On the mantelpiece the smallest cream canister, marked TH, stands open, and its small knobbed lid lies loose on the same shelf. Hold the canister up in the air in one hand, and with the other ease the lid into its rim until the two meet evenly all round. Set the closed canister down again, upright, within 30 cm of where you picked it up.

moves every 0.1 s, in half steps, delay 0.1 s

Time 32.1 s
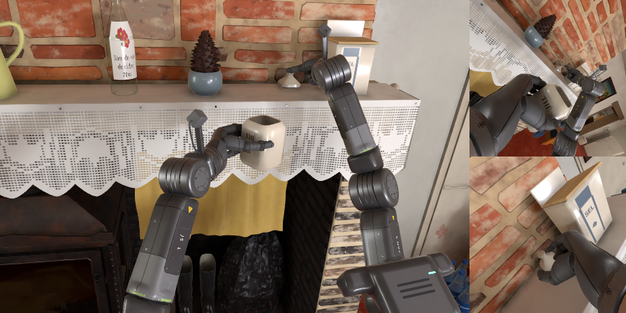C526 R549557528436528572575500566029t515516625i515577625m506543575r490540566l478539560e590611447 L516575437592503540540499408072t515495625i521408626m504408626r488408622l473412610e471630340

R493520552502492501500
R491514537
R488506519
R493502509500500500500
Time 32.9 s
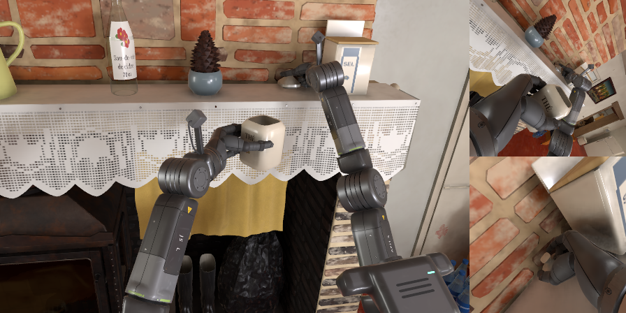C526 R547563541432528568571500571029t515516625i515577625m506543575r490540566l478539560e583612446 L516575437592503540540499408072t515495625i521408626m504408626r488408622l473412610e471630340

hold
hold
hold
hold
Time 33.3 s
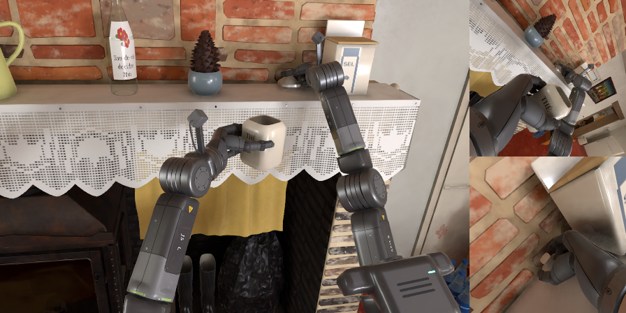C526 R547563542432528568571500571029t515516625i515577625m506543575r490540566l478539560e583612446 L516575437592503540540499408072t515495625i521408626m504408626r488408622l473412610e471630340

R502494492
hold
hold
hold
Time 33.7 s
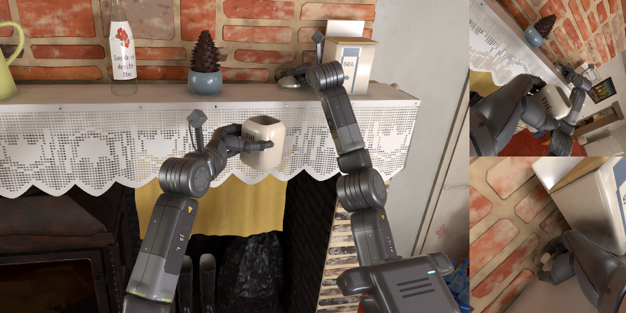C526 R547562541432528568571500571029t515516625i515577625m506543575r490540566l478539560e583611446 L516575437592503540540499408072t515495625i521408626m504408626r488408622l473412610e471630340

Rt500503500i500497500
Rt500505500i500495500
Rt500505500i500495500
Rt500505500i500495500
Rt500505500i500495500
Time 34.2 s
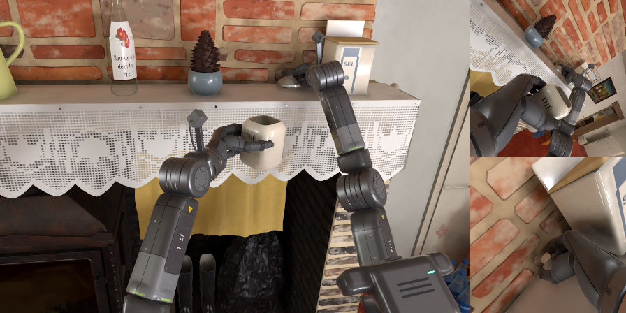C526 R547562541432528568571500571022t515520625i515573625m506543575r490540566l478539560e583611446 L516575437592503540540499408072t515495625i521408626m504408626r488408622l473412610e471630340

Ri500494500
Rt500505500i500494500
Rt500505500i500494500
Rt500505500i500494500
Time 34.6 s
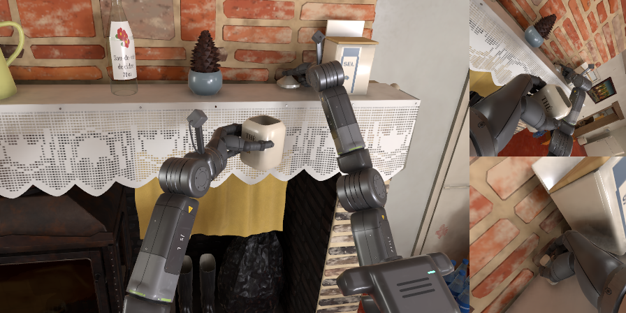C526 R547562541432528568571500571014t515525625i515567626m506543575r490540566l478539560e583611446 L516575437592503540540499408072t515495625i521408626m504408626r488408622l473412610e471630340

Rt500506498i501493498m500500499
Rt502518494i503481493m500500497r500500497l501500498
Rt503530488i505471487
Rt504533486i506469485m500500497l501500497
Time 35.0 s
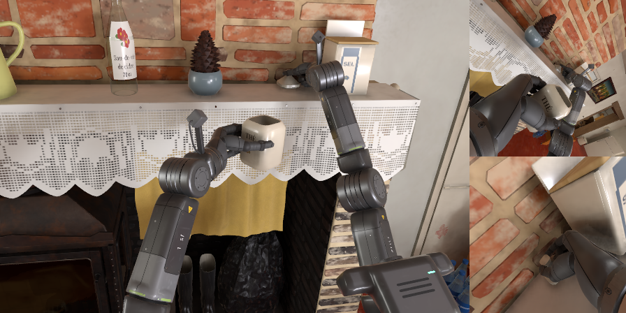C526 R547562541432528568571500571011t515527624i515564625m506543573r490540565l479539559e583611446 L516575437592503540540499408072t515495625i521408626m504408626r488408622l473412610e471630340

R502494492t504533486i505468485m500500497r500500497l501500497
R505490489t506529488m500500497
R509480477502504501500m500500497r500500497l501500498
R512474464502506501500m500500497r500501497l500500498
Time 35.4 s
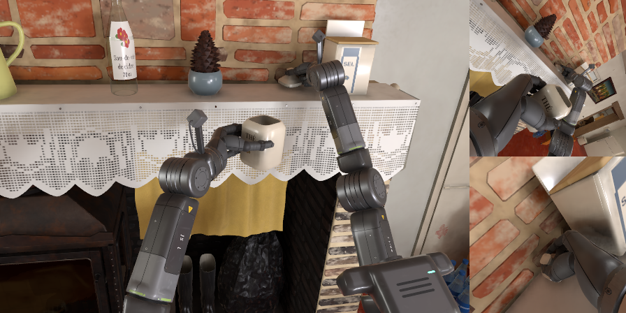C526 R547562541432528568571500570004t513533623i517560624m507543569r490540562l479539556e582611445 L516575437592503540540499408072t515495625i521408626m504408626r488408622l473412610e471630340

R510470443500506500500m500500497l500500498
R507472425m500500497r500501497l500500498
R496476407500494500500t507530486i505470484m500500497r500501497l500501498
R486480396500488500500t507532485i505468484
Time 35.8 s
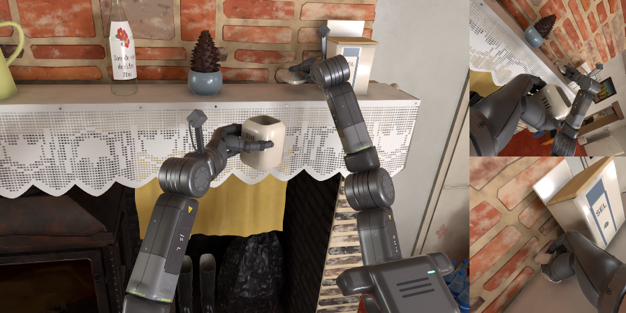C526 R549557530434527570573500568004t514533623i517560624m507544566r490541558l479540553e587610446 L516575437592503540540499408072t515495625i521408626m504408626r488408622l473412610e471630340

R478482390499482502500m500501498r500501498l500501499
R474480386498480501500i506468484r500501499l500501499
R474480386498480499500
R473480384500480500500
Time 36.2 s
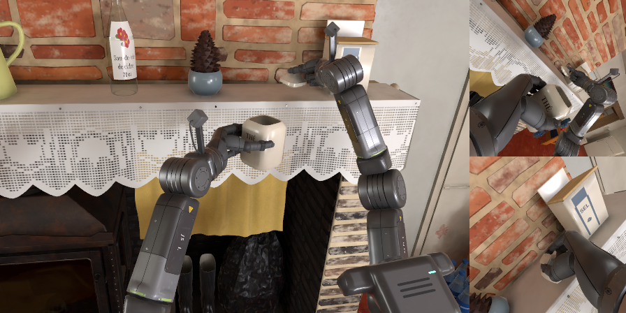C526 R544554510427527563565501576004t514533623i516560624m507544563r490542556l478541552e595611447 L516575437592503540540499408072t515495625i521408626m504408626r488408622l473412610e471630340

R473482386500478500500
R476482389499478502500
R476482389498480499500
R474482386498480499500
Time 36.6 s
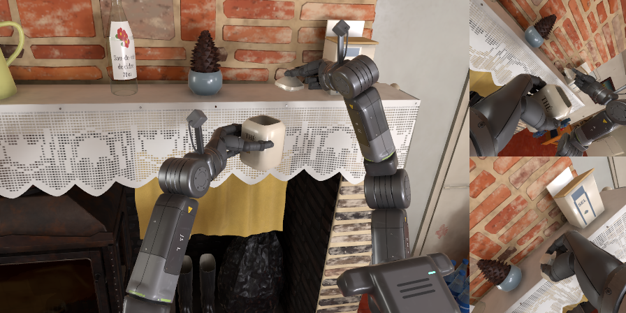C526 R539551488419527552554501584004t515533623i516559624m507544563r490542556l478541551e597609445 L516575437592503540540499408072t515495625i521408626m504408626r488408622l473412610e471630340

R474482386500480500500t507533485r500501499
R474482388499480502500
R474482388499480502500
R474482388498480499500
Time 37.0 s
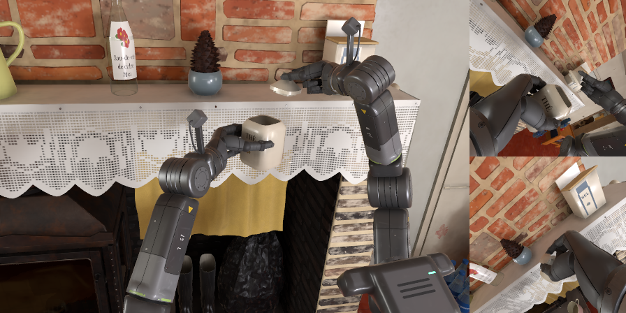C526 R533548466413526541543502590004t515533623i516560624m507544563r490543556l478541551e596605440 L516575437592503540540499408072t515495625i521408626m504408626r488408622l473412610e471630340

R474482388500480500500
R473484392500480500500
R473492407500482500500
R471502427500486500500
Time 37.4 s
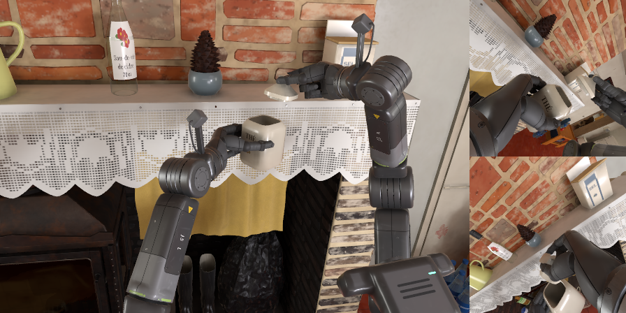C526 R528545445408526529531502595004t516533623i516560624m507544563r490543556l478541551e593601433 L516575437592503540540499408072t515495625i521408626m504408626r488408622l473412610e471630340

R469514456500490500500
R469522478
R476520495
R485514500
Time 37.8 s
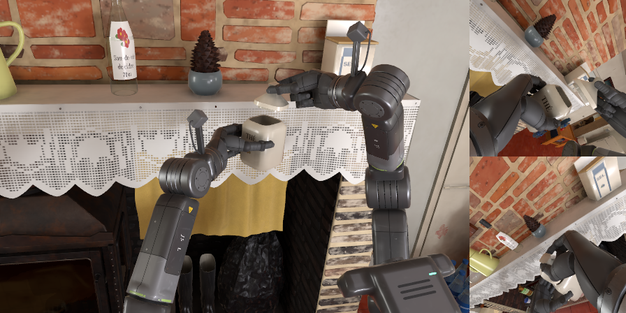C526 R522548437407527524525502597004t516533623i516560624m507544563r490543556l478541551e591600432 L516575437592503540540499408072t515495625i521408626m504408626r488408622l473412610e471630340

R492506498
R497502495
hold
hold
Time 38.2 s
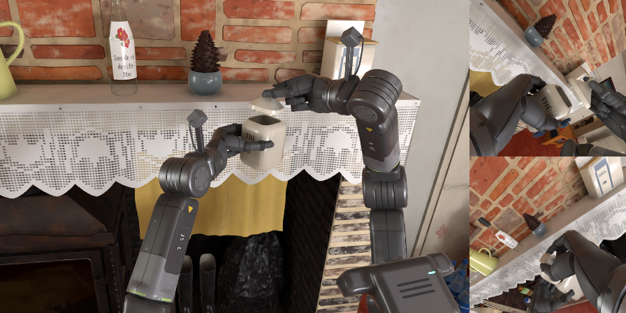C526 R520550438407527524525502597004t516533623i516560624m507544563r490543556l478541551e590601433 L516575437592503540540499408072t515495625i521408626m504408626r488408622l473412610e471630340

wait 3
R501498498
hold
hold
R501498496
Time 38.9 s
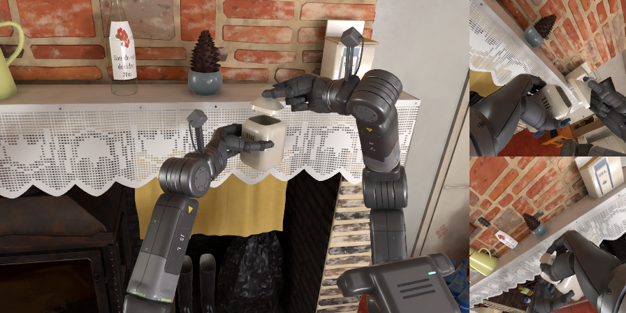C526 R521550438407527524525502597004t516533623i516560624m507544563r490543556l478541551e590601433 L516575437592503540540499408072t515495625i521408626m504408626r488408622l473412610e471630340

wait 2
R499498496500504500500
R499500496501508498500
R499502496501512496500
R497504495500516494500
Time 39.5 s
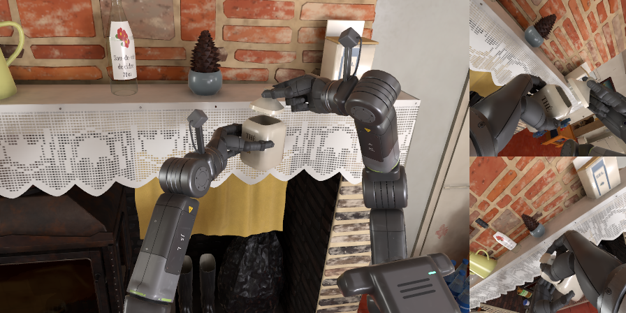C526 R521550439408527527528502596004t516533623i516560624m507544563r490543556l478541551e590601433 L516575437592503540540499408072t515495625i521408626m504408626r488408622l473412610e471630340

R497506495500518494500
R497506497502518494500
R497506497502518494500
R498506499502518492500
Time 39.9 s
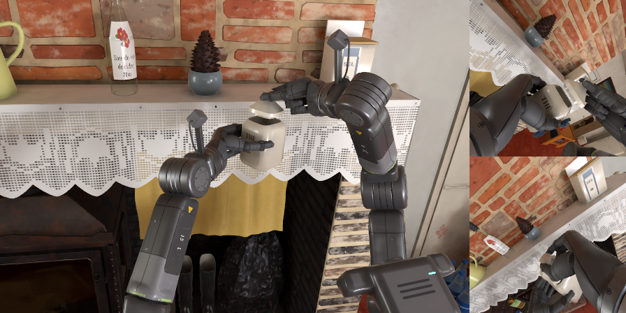C526 R520552439412531537539500592004t516533623i516560624m507544563r490543556l478541551e588599430 L516575437592503540540499408072t515495625i521408626m504408626r488408622l473412610e471630340

R497506497500518492500e495488476
R497506497500518494500
R499506496501516496500e505488474
R499506496501514496500
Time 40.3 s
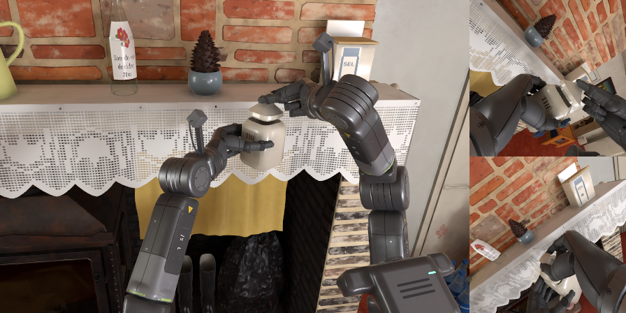C526 R520554440419535548550498586004t516533623i516560624m507544563r490543556l478541551e586597425 L516575437592503540540499408072t515495625i521408626m504408626r488408622l473412610e471629340

R501506496
R501508496e508498500
R501510498e513500504
R501508498e512500503
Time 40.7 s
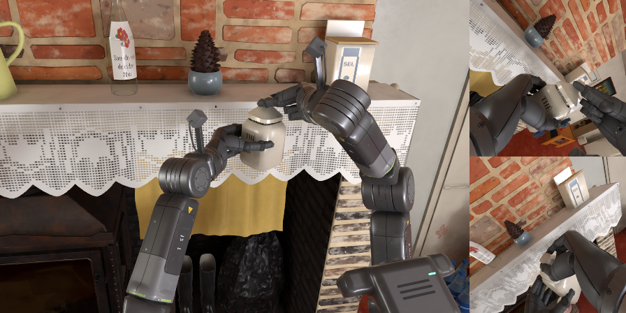C526 R520556440422536552554497584004t516533623i516560624m507544563r490543556l478541551e587596423 L516575437592503540540499408072t515495625i521408626m504408626r488408622l473412610e471630340

R503508497
R502504494
hold
R499500496
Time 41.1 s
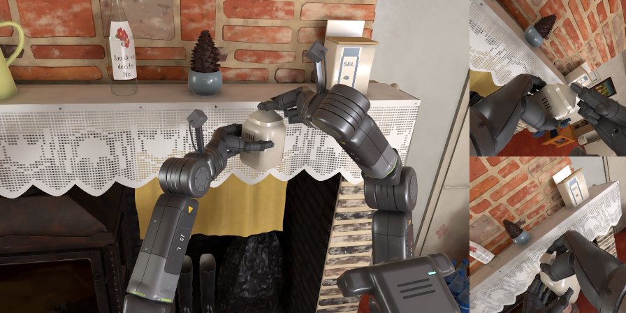C526 R520557440422535551554497584004t516533623i516560624m507544563r490543556l478541551e589596424 L516575437592503540540499408072t515495625i521408626m504408626r487408622l473412610e471630340

Rt505531486i507468483
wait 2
Rt502517494i503483493
Rt499500500i500500501
Rt500499500i500501500
Rt500498500i500501500
Rt500498500i500501499
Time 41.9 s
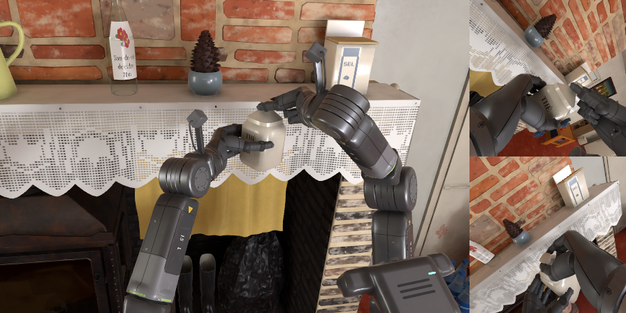C526 R520557440422536551554497584006t516532623i515562625m507544563r490543556l478541551e589596424 L516575437592503540540499408072t515494625i521408626m504408626r487408622l473412610e471630340

Rt500498500i500502500
Rt499490500i500510500m500500502r500499504l500499501
Rt499489501i500510501m500499507r500499503l501498505
Rt499492501m500500507r500498507l500499504
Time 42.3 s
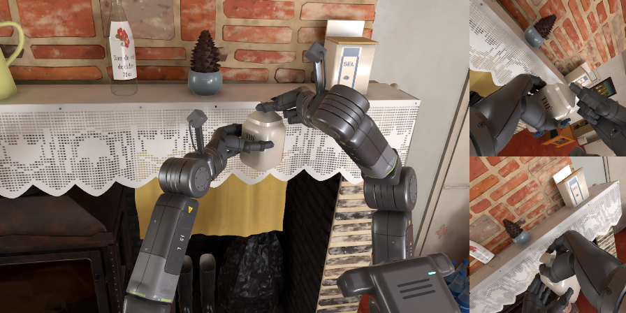C526 R520557440422536551554497584015t516526623i515568625m507544564r490542557l478541552e589596424 L516575437592503540540499408072t515494625i521408626m504408626r487408622l473412610e471630340

Rm500500506r500499504l501499503
R504496493t500496500i500504500m500500505r500500504l500500502
R512492489t500491500i500509500r500500502
R524488482t500486500i500514500r500500502l500500502e521492485
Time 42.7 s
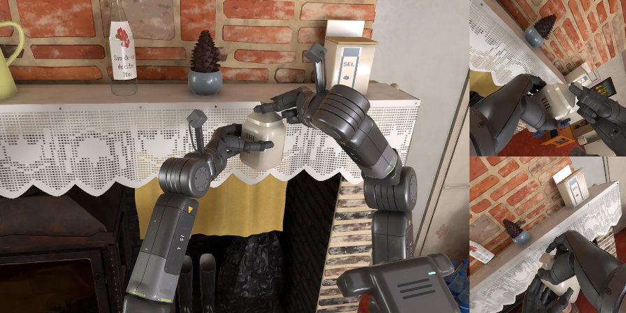C526 R520557440422536551554497584025t515519624i515574626m507544572r490541563l478539556e589596424 L516575437592503540540499408072t515494625i521408626m504408626r487408622l473412610e471630340

R537482473t500483500i500517500r500500502e533490478
R545484473501494502500t500482500i500518500l501500502e543492487
R546490478500488506500t500483499i500518498r500500502 Lt503463494i501525499m500514499r499506500
R537502494500478508500t500486499i500513498r500499501
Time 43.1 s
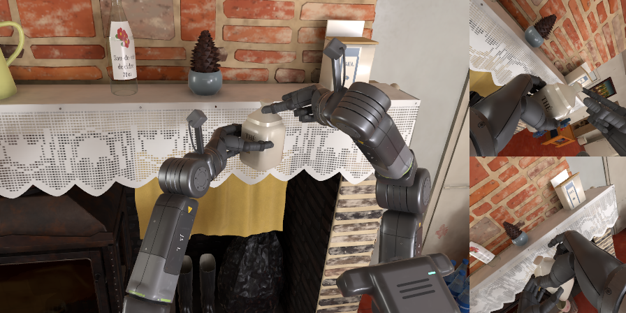C526 R527555436420535550552497585056t515499624i515596626m507544574r490541565l479539558e594595421 L516575437592503540540499408072t515495625i521408626m504408626r487408622l473412610e471630340

R529514508499472512500l500500501
R521524521500466515500
R516528523500464515500
R517528521500462515500
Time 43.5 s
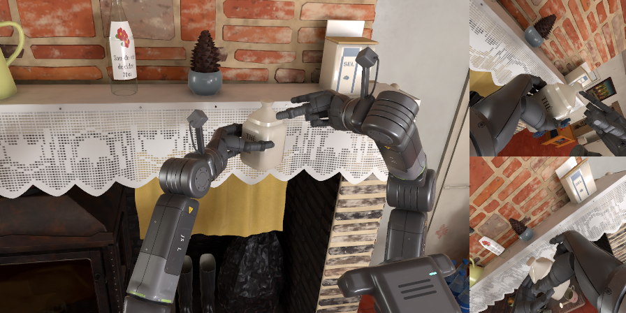C526 R532558437410527533535501594071t515488623i515604624m507544574r490540566l479539559e604600431 L516575437592503540540499408072t515495624i522408626m504408626r487408622l473412610e471630340

R515528519499462516500
R516526517499462516500
R513526518500462515500e526574568
R515526519500462515500e523580565
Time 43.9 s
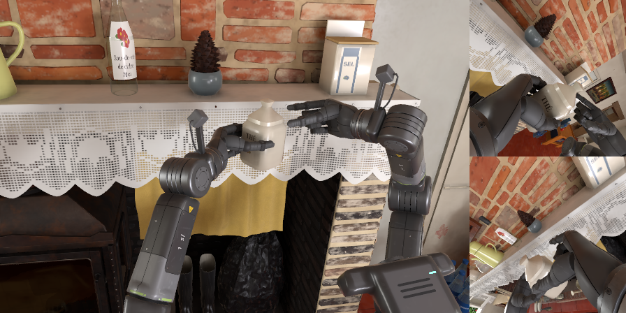C526 R535563441402517509510504599071t515488623i515604624m507544574r490540566l479539559e612612446 L516575437592503540540499408072t515495624i522408626m504408626r487408622l473412610e471630340

R515528521500462515500
R515528521499462516500
R513528520499462516500
R513526520500464515500
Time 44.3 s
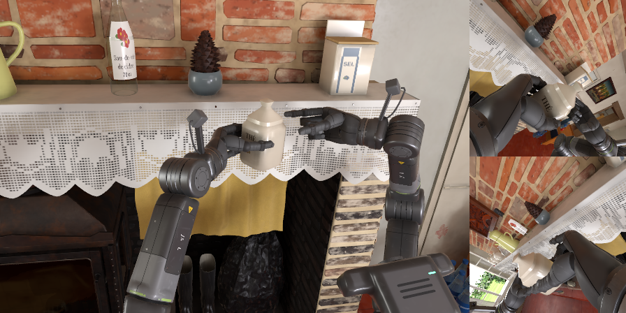C526 R537568445402506483484504599071t515488623i515604624m507544574r490540566l479539559e618628457 L516575437592503540540499408072t515495624i522408626m504408626r487408622l473412610e471630340

R511524518501466513500
R509518513501472511500
R506512508500480508500
R504506501498490506500
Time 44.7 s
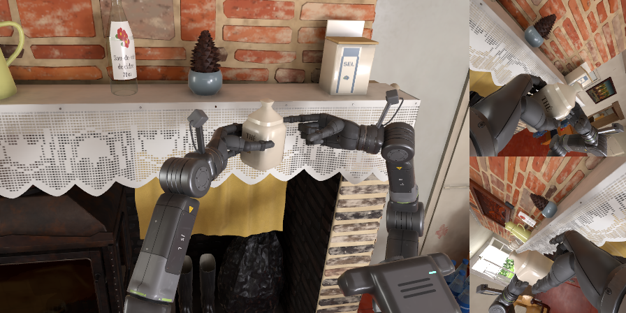C526 R540573448407498463463501593071t515488623i515604624m507544574r490540566l479539559e623642462 L516575437592503540540499408072t515495624i522408626m504408626r487408622l473412610e471630340

R501502498499496502500
R501498496
hold
Li499524499r501506500
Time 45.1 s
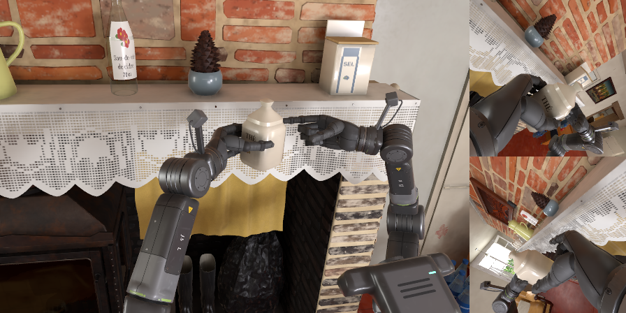C526 R540573448408497460460501592071t515488623i515604624m507544574r490540566l479539559e625645463 L516575437592503540540499408072t515495624i522408626m504408626r487408622l473412610e471630340

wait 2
R499498496
hold
Ri501502499m499500507r500499502
Ri503502500m498508528r500498516l501497508
